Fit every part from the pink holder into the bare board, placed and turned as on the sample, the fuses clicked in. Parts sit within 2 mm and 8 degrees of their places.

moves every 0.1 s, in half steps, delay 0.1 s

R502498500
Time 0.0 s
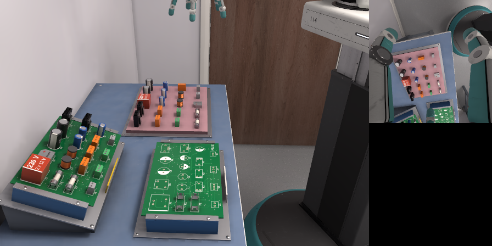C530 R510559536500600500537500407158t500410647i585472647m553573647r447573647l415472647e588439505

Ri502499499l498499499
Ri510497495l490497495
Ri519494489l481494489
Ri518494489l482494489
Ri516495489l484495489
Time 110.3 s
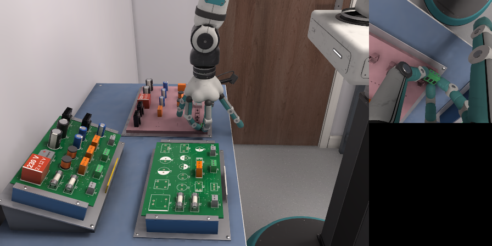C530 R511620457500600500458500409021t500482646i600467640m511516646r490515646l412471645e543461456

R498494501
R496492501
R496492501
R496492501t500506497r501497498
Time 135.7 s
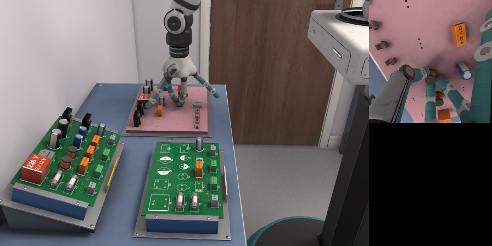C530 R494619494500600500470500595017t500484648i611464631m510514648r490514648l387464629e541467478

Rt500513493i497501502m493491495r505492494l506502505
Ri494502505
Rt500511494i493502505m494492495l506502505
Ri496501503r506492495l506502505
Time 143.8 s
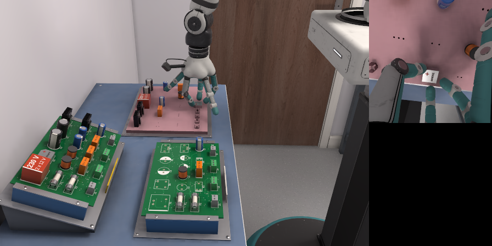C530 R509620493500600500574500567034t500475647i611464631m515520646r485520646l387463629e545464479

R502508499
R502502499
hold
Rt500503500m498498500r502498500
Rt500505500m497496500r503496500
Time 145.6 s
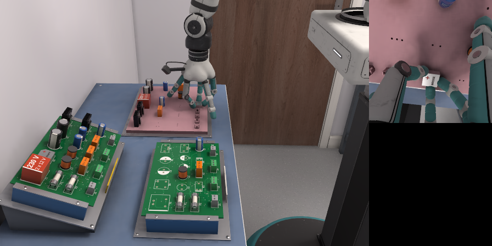C530 R509622493500600500574500567024t500480646i600467640m512516646r488516646l400467639e544465479

R500452489500484500500
R495446470500460500500
R491454456500442500500l504501502
R489472451500434500500
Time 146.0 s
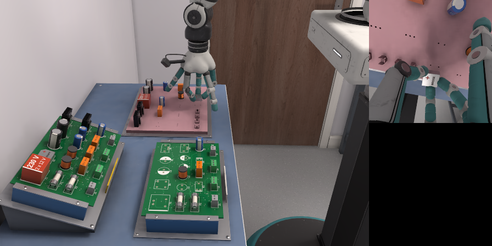C530 R508612489500600500559500581024t500480646i599468640m512516646r488516646l407469643e550457474

R488484449500432500500
R490490448500430500500l502501501
R490492448500430500500
R490492448499430498500
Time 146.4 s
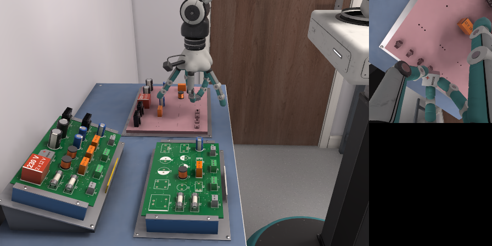C530 R505609479500600501517499599024t500480646i599468640m512516646r488516646l409470645e550455468

R490492448499430498500
R490494448498430501500
R490494448498432501500
R490492448500432500500
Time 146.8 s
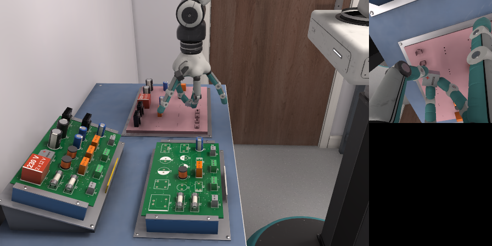C530 R503608466500600500458500591024t500480646i599468640m512516646r488516646l410471645e550454460

R488492449500430500500
R488492449498430501500
R491492450498430501500
R491492450500430500500
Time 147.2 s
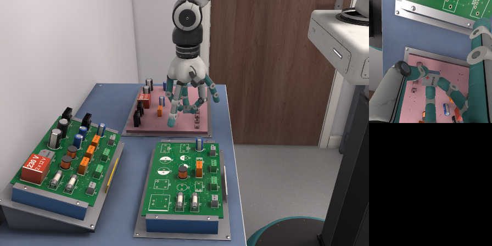C530 R500606454500600500418500558024t500480646i599468640m512516646r488516646l410471645e550454453

R490492448500430500500
R488492449500430500500
R489492451500432500500
R491494450498432501500
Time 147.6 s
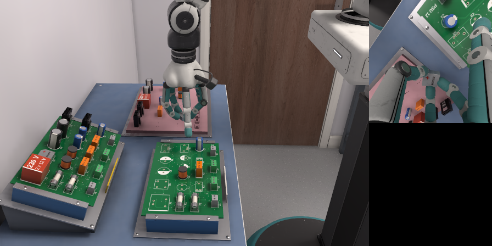C530 R497605442500600501400500508024t500480646i599468640m512516646r488516646l410471645e550455447

R491492450498430501500
R489492451500430500500
R490492448500430500500
R490492448500430500500
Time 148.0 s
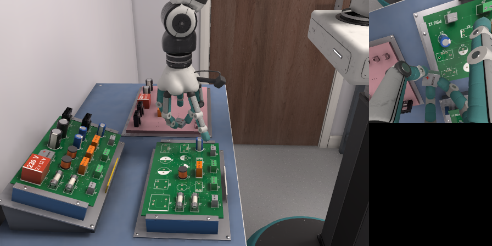C530 R495604431500600501410500457024t500480646i599468640m512516646r488516646l410471645e550456441

R491492450498430501500
R491492450498430501500
R491492450500432500500
R488492449500432500500
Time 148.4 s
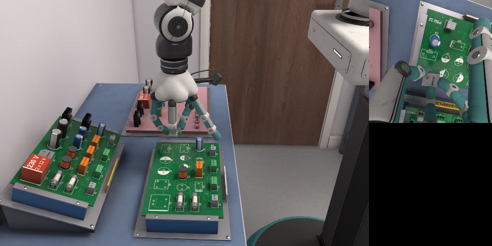C530 R493602421499600500439500421024t500480646i599468640m512516646r488516646l410471645e550456438

R488492449498430501500
R489492451498430501500
R491492450500430500500
R491492450500430500500
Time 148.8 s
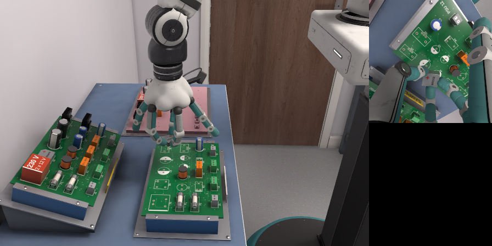C530 R490601409500600499487499401024t500480646i599468640m512516646r488516646l410471645e549458432

R489492451499430503500
R491496450498430501500r509491494l501500500
R492512452500434500500
R491534454500438500500
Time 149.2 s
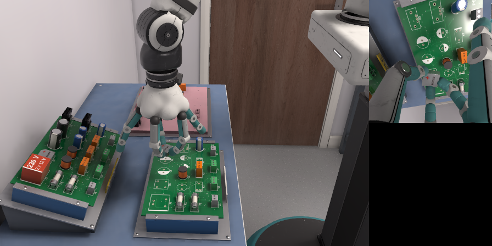C530 R487600396500600499545499411024t500481646i599468640m512516646r488517646l411471645e548462425

R494550468498454501500
R499556486498478501500
R502542499
R503518503
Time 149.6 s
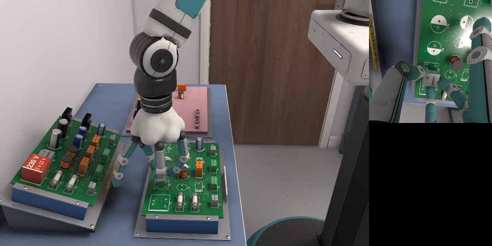C530 R486612390501600499568499426024t500481646i599468640m512516646r489517646l411471645e543471421

hold
hold
R501498502
Rm491491495r508490494
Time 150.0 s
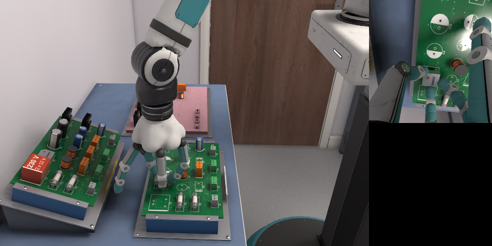C530 R486613390500600499568499426024t500481646i599468640m512516646r489517646l411471645e543471421

R501500502502502499500
R501500502
R503502501
R503502501
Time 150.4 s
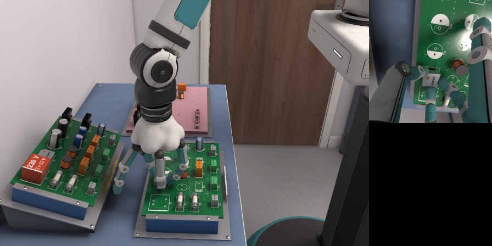C530 R485613390500600500567500426024t500481646i599468640m512516647r488517646l411471645e543472421

R503502501
R503502501
R503504503
hold
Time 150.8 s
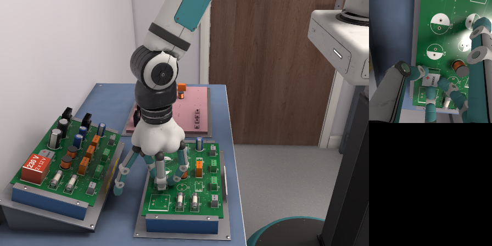C530 R486615390500600500567500426024t500481646i599468640m512516647r488517646l411471645e542472420

R501500502
hold
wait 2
R503500501t500506497i501500500m495495497r504495497
Rt500499500m500499500r500499500
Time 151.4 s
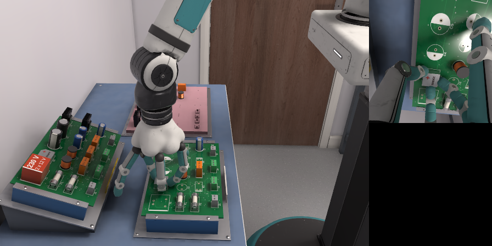C530 R486615390500600500567500426024t500480646i599468640m512516647r488517646l411471645e542473420

R501500502m500501500r500501500
Rm501501500r500501500
Rt500500499i499500501r500501500
R503498503t500499500m501502500r499501500
R504498500t500496500i499500501m502504500r498503500
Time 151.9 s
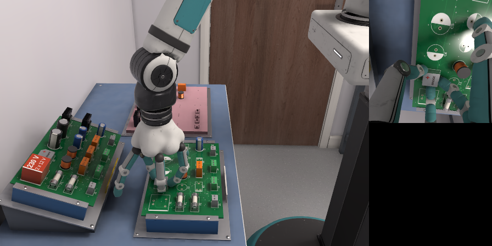C530 R485615390501600500567499426027t500478646i600468640m513517647r487518647l411471645e542473420

Rm502504500r497504499
R503494501t500498500r498503500
R503488501m501501500r499501500
R503470501i505498496l491497495
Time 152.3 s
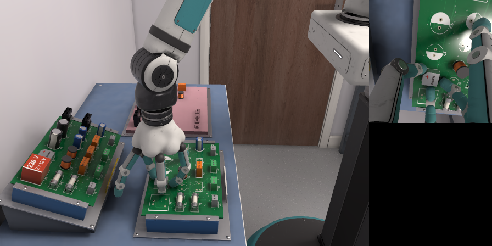C530 R486615390500600500567500426035t500475646i599468641m515521647r485521646l411471645e543472420

R502450506t500501500i514496488m499498500l476492484
R503430525500504500500t500504500m497496500r502496500
R506426549498508501500m497496500
R508452581498514501500t500504500m497496500r503496500
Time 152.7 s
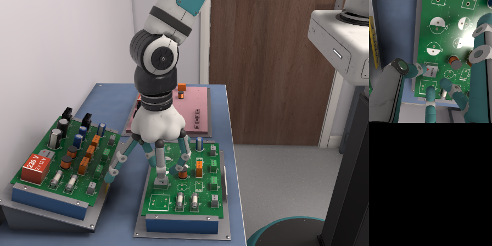C530 R486603393500600500565500424031t500477646i607466635m514519647r486520646l390464632e548463426

R509484604500518500500t500499500m499499500r501500500
R510502612500518500500t500504498i504498496m498496498r502497498l500501500
R512508611499518503500t500501500i505498496m499499500r501499500l500500499
R512510611499518503500m499498499r501499499l500500499
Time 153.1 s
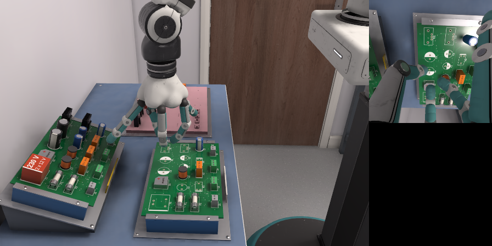C530 R488600415499600498555499417024t500480645i609465633m511515646r488517646l388464630e549457437

R512512613501518502500t500505498i501499499m497495498r503496498l503501503
R510510614501518502500t500511494i496501504m493491494r506491495l504501503
R510510612501518502500t500512493i494502505m493491494r506491495l506502505
R512512611501520502500t500495503i502500498m503504503r497504503l497499498
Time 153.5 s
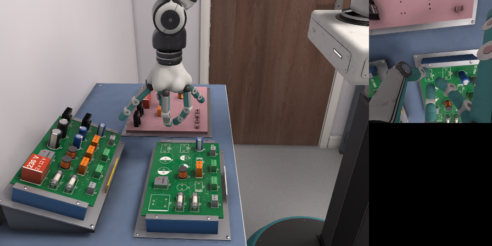C530 R489603440498600498543499410009t500488642i609464632m507509643r492511643l391464632e548456449

R512512611501520502500t500492505m504506504r497505504
R512512611501518502500t500491505m505508504r497506504
R512510611501518502500t500497502
R510510612501518502500m501502501
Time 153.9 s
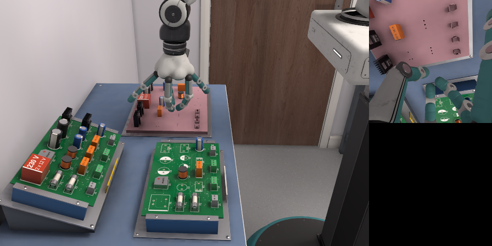C530 R491606464496600498530499405020t500482646i612464630m510514646r489515646l387463629e547457462

R510510612501518502500
R510512612501518502500
R512512611501520502500
R512510611501520502500
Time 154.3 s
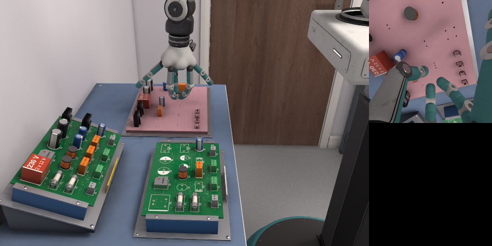C530 R493609488495600498516499401022t500481647i612464629m511516647r489515646l387463629e548459475

R511510610503518503500
R511512610503518503500
R511512605501518502500
R508514587501514502500
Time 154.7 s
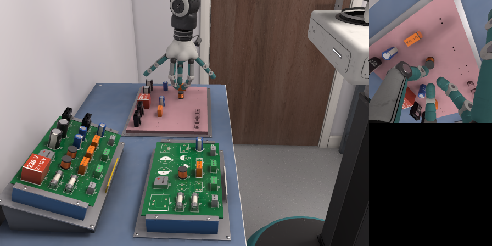C530 R495611512493600499502500400022t500481647i612464629m511515647r489515646l387463629e549464488

R505514562503510501500
R504510531
R503502507500502500500
hold
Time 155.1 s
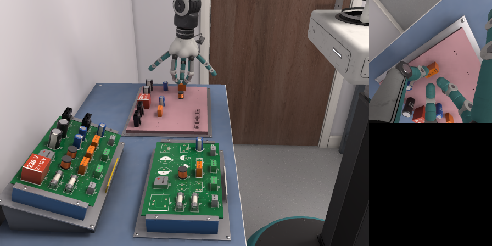C530 R496614524492600500496500400022t500481647i612464629m511515647r489515646l387463629e549467493

hold
R502498499
hold
R502504499
R502512499
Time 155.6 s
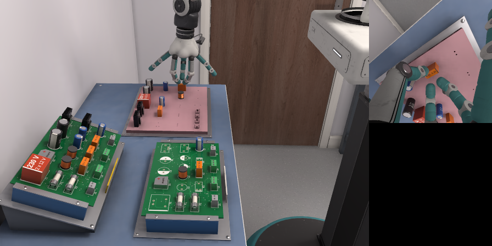C530 R496614524492600500495500400022t500481647i612464629m511515647r489515646l387463629e549467493

R502518499
R502518499
R502514499
hold
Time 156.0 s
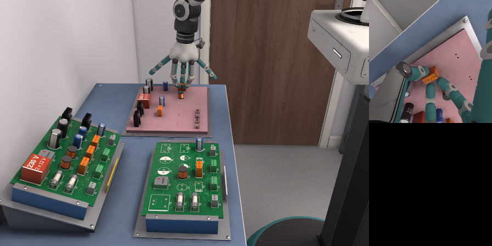C530 R496618524492600500495500400022t500481647i612464629m511515647r489515646l387463629e547470494

hold
Rt500502500m499499500r501499500
Rt500505500m497496500r503496500
Rt500505500
Rt500505500m497496500r503496500
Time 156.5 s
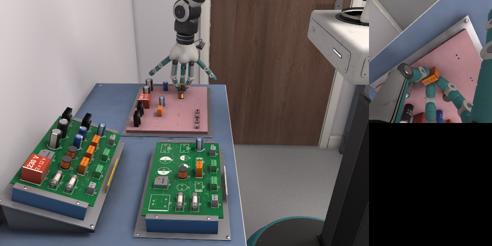C530 R496618524492600500495500400015t500485647i612464629m509513647r491513647l387463629e547470494

Rm497495500r503496500
Rt500503498m498497498r501498498
Rt500508495i497501503m496494496r504494496l504501504
Rt500513492i494502505m494491493r506491493l506502505
